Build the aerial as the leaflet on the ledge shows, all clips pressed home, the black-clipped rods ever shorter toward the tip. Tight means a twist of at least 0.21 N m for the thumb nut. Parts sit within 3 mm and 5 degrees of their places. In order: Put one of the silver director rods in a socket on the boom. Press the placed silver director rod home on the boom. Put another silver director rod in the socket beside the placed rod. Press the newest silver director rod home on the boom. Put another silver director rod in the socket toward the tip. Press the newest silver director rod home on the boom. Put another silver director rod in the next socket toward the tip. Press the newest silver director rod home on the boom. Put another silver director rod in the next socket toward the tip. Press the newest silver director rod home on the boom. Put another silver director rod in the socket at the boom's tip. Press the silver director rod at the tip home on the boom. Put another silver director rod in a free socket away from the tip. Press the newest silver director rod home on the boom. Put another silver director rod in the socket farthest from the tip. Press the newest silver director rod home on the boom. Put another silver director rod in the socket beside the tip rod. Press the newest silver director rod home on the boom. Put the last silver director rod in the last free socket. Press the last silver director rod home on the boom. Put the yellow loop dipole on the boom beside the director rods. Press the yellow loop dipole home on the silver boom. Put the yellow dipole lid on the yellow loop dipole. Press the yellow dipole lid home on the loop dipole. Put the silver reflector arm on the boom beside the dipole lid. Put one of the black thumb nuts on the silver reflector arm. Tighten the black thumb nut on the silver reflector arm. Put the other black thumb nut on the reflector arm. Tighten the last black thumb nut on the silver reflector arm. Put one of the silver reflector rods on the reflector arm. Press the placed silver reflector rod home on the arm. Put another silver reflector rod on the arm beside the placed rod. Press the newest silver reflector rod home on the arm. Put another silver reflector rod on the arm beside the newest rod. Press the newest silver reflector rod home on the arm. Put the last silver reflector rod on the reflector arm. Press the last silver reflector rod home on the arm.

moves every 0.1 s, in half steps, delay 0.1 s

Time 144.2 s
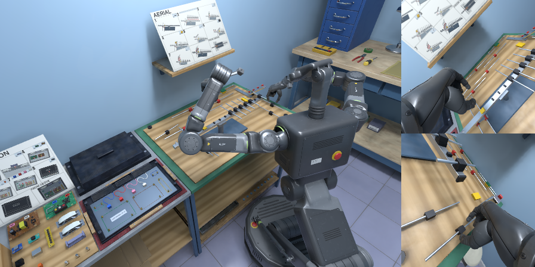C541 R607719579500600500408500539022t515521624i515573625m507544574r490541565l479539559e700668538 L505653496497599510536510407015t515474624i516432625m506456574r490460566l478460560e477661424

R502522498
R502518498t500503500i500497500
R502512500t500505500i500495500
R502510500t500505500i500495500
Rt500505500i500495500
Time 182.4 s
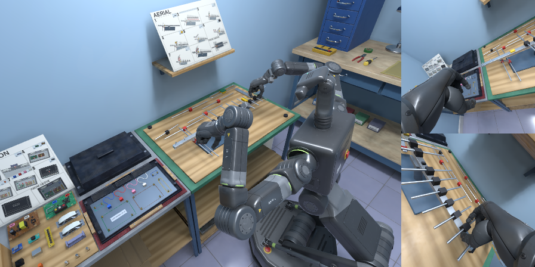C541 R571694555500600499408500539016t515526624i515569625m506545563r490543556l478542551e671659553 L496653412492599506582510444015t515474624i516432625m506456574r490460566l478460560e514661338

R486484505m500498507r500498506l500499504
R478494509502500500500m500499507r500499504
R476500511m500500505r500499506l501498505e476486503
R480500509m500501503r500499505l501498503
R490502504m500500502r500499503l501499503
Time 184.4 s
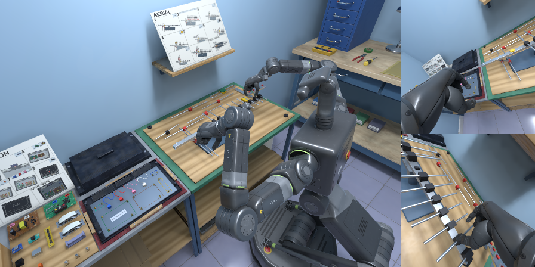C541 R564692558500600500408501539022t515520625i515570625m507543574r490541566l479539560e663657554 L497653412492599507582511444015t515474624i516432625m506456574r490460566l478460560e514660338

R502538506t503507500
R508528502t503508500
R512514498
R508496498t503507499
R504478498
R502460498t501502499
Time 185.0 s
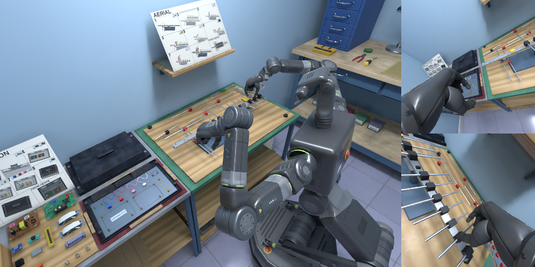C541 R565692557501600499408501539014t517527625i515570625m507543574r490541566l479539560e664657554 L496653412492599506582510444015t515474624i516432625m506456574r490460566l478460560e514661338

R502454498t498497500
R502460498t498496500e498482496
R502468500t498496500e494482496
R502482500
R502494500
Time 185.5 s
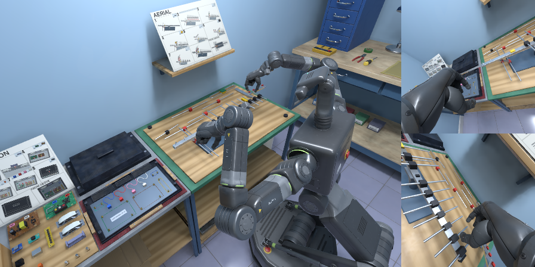C541 R565682557500600500408500539017t516525624i515570625m507543574r490541566l479539560e664653553 L496653412492599506582510444015t515474624i516432625m506456574r490460566l478460560e514660338

hold
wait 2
B500500501
B503502509
B509506524
B515510540
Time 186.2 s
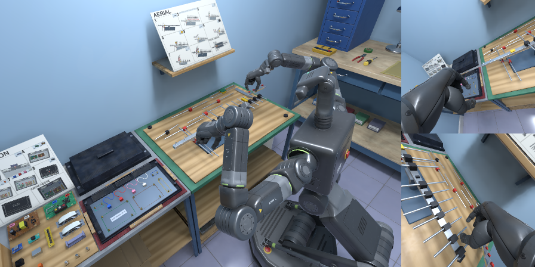C541 R564682557500600500408500538018t515524624i515570625m507543574r490541566l479539560e662653553 L497653411492599506582510444015t515474624i516432625m506456574r490460566l478460560e514660337

B520514554
B523517564
B525519570
B524519570
B523517565
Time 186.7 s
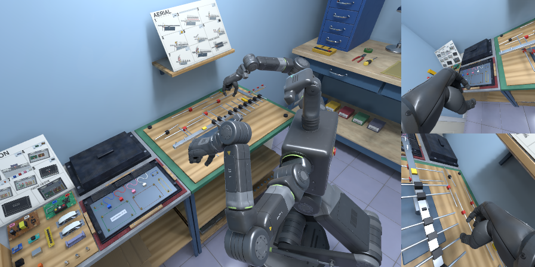C541 R525682543500600500402500519018t515524624i515570625m507543574r490541566l479539560e623653559 L488653387491599504592510462015t515474624i516432625m506456574r490460566l478460560e521660317

B520515557
B515511543
B509507528
hold
hold
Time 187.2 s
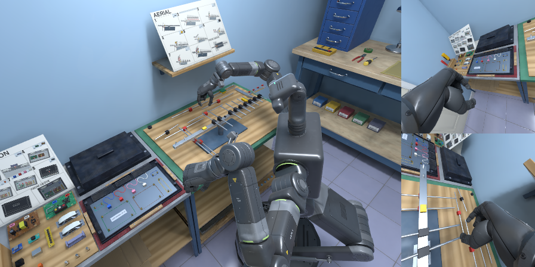C541 R493682522500600500400500501018t515524624i515570625m507543574r490541566l479539560e586653557 L485654362490599503597510479015t515474624i516432625m506456574r490460566l478460560e530660300

hold
hold
hold
hold
hold
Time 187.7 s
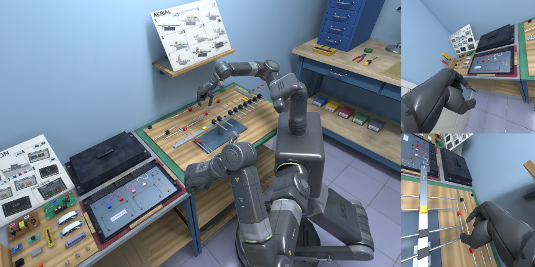C541 R493682523500600500400500501018t515524624i515570625m507543574r490541566l479539560e586653557 L486653363490599503597510479015t515474624i516432625m506456574r490460566l478460560e531660300

hold
R500498500
R490494500500504500500t500502500i500498500
R478492501500508500500t500507499i501493499m500500499r500500499l500500499
R462510501500514500500t500502500i500498500m500500501r500499500l501500500
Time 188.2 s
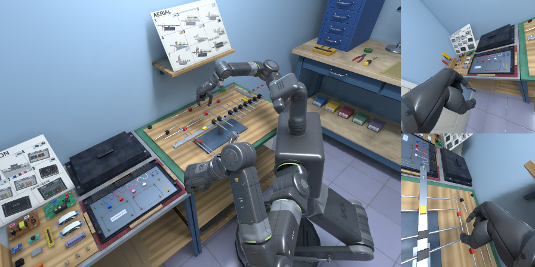C541 R492682522500600500400500502018t515524624i515570625m507543574r490541566l479539560e585653556 L486653362490599503597510479015t515474624i516432625m506456574r490460566l478460560e531660300

R446534500500518500500t501506499i501494499m500500499r500500499l500500499
R430552501500524500500t500498501i500503501m500500501r500500501l500500501
R418556501500528502500t500497501
R410558499500532502500e417498465
R406556500500536502500e410496457
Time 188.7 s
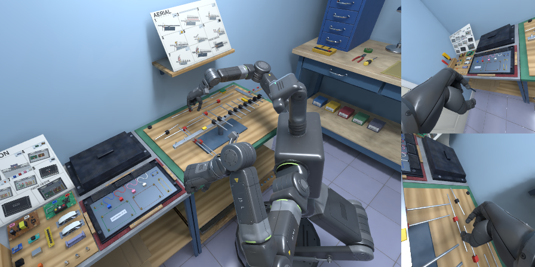C541 R476691523500600500402500520013t515527624i516567626m507543574r490540566l479539560e571652552 L486653362490599503597510480015t515474624i516432625m506456574r490460566l478460560e531660300

R404554500500538502500
R404554498500538502500
R408550497502538502500
R412546497502536502500
R422538495500530502500
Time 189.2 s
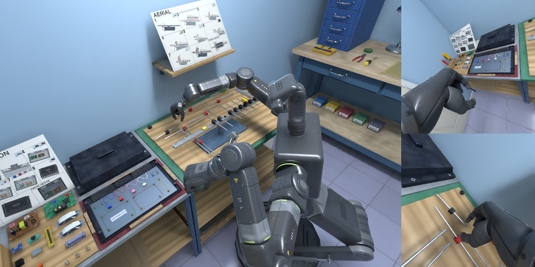C541 R451706522500600500414501551015t515525625i516568626m507543574r490540566l479539560e547655538 L485653362490599503597510480015t515474624i516432625m506456574r490460566l478460560e530661300

R432532495500526502500e431524423
R448528498500520502500
R462524499500514502500
R480524501500508500500
R490516500502504502500
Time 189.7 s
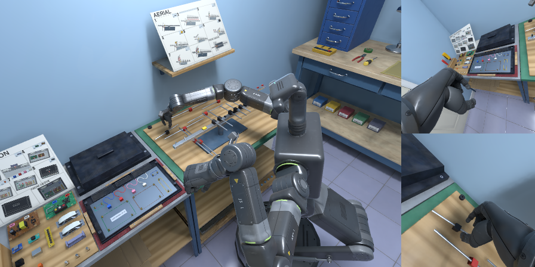C541 R434715521500600499426501568015t515525625i516568626m507543574r490540566l479539560e531662520 L485653362490599503597510480015t515474624i516432625m506456574r490460566l478460560e531660300

R498506502502502502500
hold
hold
R502498500
R502500500
R502510500
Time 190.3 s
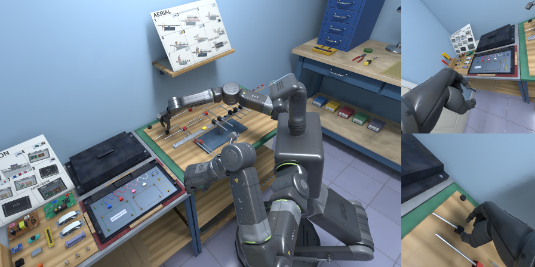C541 R433717520500600500428500569015t515525625i516568626m507543574r490540566l479539560e529664518 L486653362490599503597510479015t515474624i516432625m506456574r490460566l478460560e531660300

R502520500498502500500
R502524502
R502524502
R504522502
R504520500t500504500i500496500
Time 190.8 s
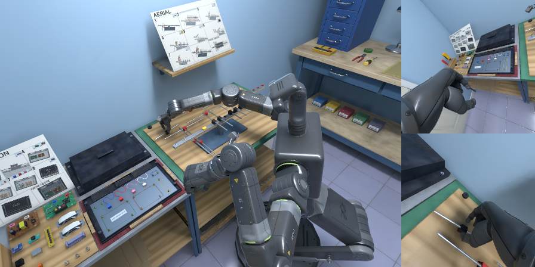C541 R432722520500600499428500570015t515525625i516568626m507543574r490540566l479539560e529666518 L485653362490599503597510480015t515474624i516432625m506456574r490460566l478460560e531660300

R502514500t500506500i500494500
R502510500t500506500i500493500
R502504502t500505500i500493500
Rt500505500i501493500
Rt500503499i501496499l500500499
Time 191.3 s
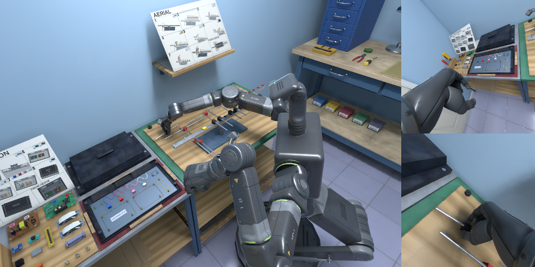C541 R433726520500600500428500570006t515531625i515562626m507543574r490540566l479539560e529668518 L485653362490599503597510479015t515474624i516432625m506456574r490460566l478460560e531660300

Rt500508497i501492497m500500498r500500498l500500498
Rt501513496i502487495m500500497r500500497l501500497
Rt501514495i502487495m500500497r500500497
Rm500500497r500500497l501501497
R504494500m500500497r500500497
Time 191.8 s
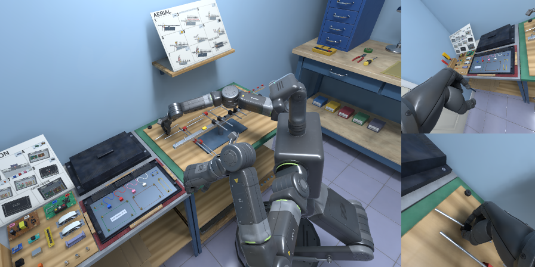C541 R433727520500600500428500570005t515532624i516560626m507543572r490540564l479539557e529669518 L485653362490599503597510480015t515474624i516432625m506456574r490460566l478460560e531660300

R504488500t501513496m500500497r500500497l500500498
R506476502500498500500m500500497r500500497l500500498
R510468502500494500500
R518460503500490500500m500500497r500501497l500501498e519470523
R528456503500486500500
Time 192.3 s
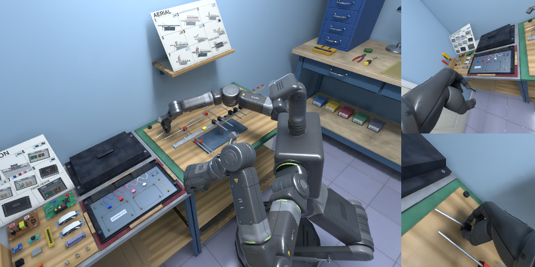C541 R433723520500600500427500568004t515532624i516560626m507544567r491540559l479540554e530666519 L485653362490599503597510479015t515474624i516432625m506456574r490460566l478460560e531660300

R538452505500480500500t502512497m500500497l500501498
R544454502500474500500m500501498r499501498
R552456504500470500500
R560458502498466500500
R566458502498464500500t501513496m500501499r500502499l500501500
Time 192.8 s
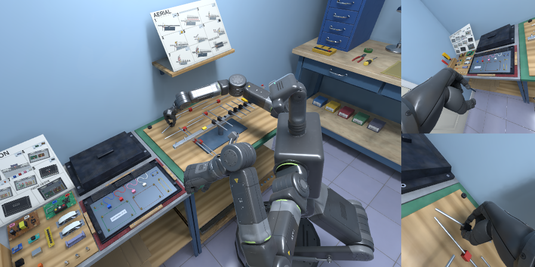C541 R445710521500600500414500550005t515532624i516560625m507545564r490542556l478541551e544657535 L486653362490599503597510479015t515474624i516432625m506456574r490460566l478460560e531660300

R570456499500462500500e568482553
R574454495500462498500e570482547
R578452491500462498500e570488543
R582450489498460498500e572492541
R586450487498460498500
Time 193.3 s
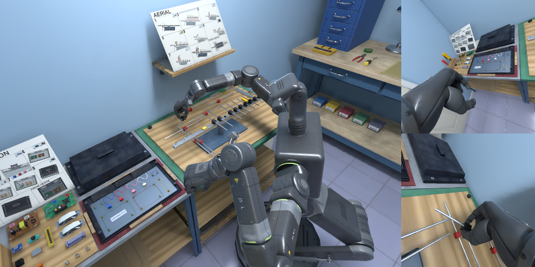C541 R461700520500600500402500521006t515532624i516560625m507546563r490543556l478542551e558654546 L486653362490599503597510479015t515474624i516432625m506456574r490460566l478460560e531660300

R588450487500460500500
R590452489500462500500
R592462495498462498500
R594470500498460498500
R594482506500460498500e577518521
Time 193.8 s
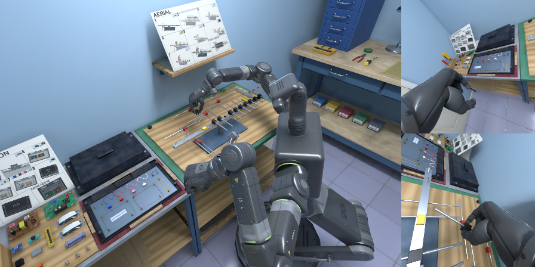C541 R484688517499600500401499486006t515532624i516560625m507546563r490543556l478542551e578655555 L486653362490599503597510479015t515474624i516432625m506456574r490460566l478460560e531660300

R592490509500462498500e573520517
R590496503498464498500e571524513
R588500497498464498500e564524510
R582506493500468498500
R570510491500474498500
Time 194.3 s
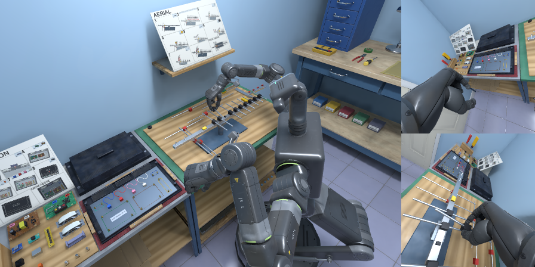C541 R508686518499600500412499453006t515532624i516560625m507546563r490543556l478542551e597661560 L486653362490599503597510479015t515474624i516432625m506456574r490460566l478460560e531660300

R556516490500480498500t502513496
R540520490500484498500
R524518493498490498500
R512514498
R504508500
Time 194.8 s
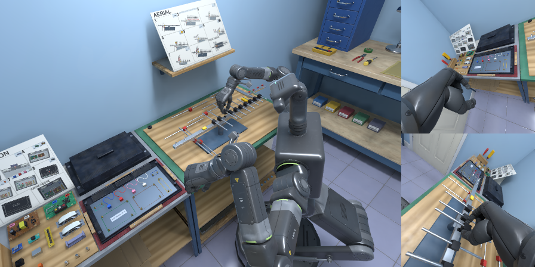C541 R521690516500600500421500438006t516532624i516560625m507546563r490543556l478542551e607666560 L486653362490599503597510479015t515474624i516432625m506456574r490460566l478460560e531660300

R500504500
hold
hold
hold
R500504500502502500500
R500508498502504502500
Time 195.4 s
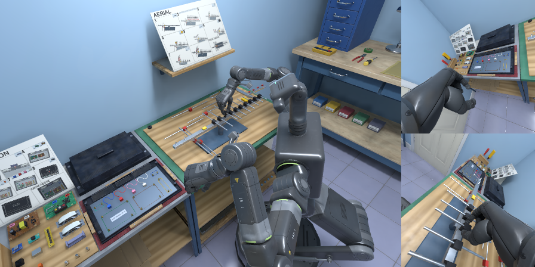C541 R521692516500600499421500438006t516532624i516560625m507546563r490543556l478542551e607666560 L486653362490599503597510479015t515474624i516432625m506456574r490460566l478460560e531660300

R502510498
R502510500
R502510500
R500508500
R500506500
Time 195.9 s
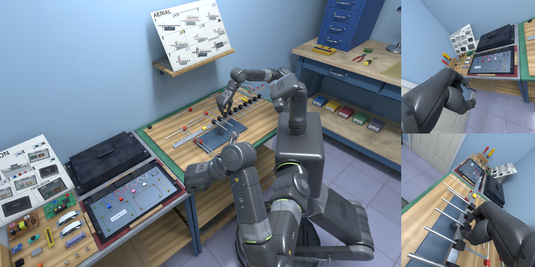C541 R522695515500600500420500440006t516532624i516560625m507546563r490543556l478542551e608667560 L486653362490599503597510479015t515474624i516432625m506456574r490460566l478460560e531660300

R500504500
R500504500
hold
R502500500
hold
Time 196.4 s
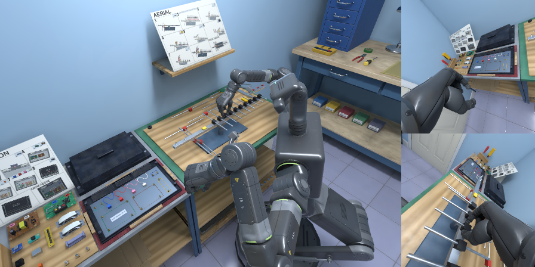C541 R521696515500600500420500440006t516532624i516560625m507546563r490543556l478542551e608668560 L486653362490599503597510479015t515474624i516432625m506456574r490460566l478460560e531660300

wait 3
R500500500
hold
hold
R500502500t501507498i500494498
R500504500t499500500i500499500
R500502500t500499500i500501500
R500496500t500499500i500502500
